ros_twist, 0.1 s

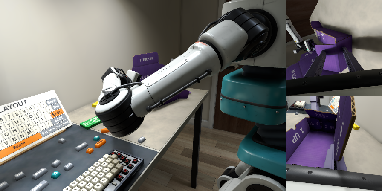R 587 -53 45, 5 92 -38, 100 -5 1, 3. L 493 116 80, 20 -83 -52, 3 54 -84, 56. Base. Camera -109 683 367, 69 -64 -33, -69 -72 -4

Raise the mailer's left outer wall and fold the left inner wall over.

right_twist: {linear: {x: 0.000, y: 0.000, z: 0.000}, angular: {x: 0.00, y: 0.00, z: 0.00}}
right_gripper: {position: 0.000}
left_twist: {linear: {x: -0.003, y: -0.033, z: -0.044}, angular: {x: 1.62, y: -0.15, z: 0.02}}
left_gripper: {position: 0.048}
cmd_vel: {linear: {x: 0.000, y: 0.000}, angular: {z: 0.00}}
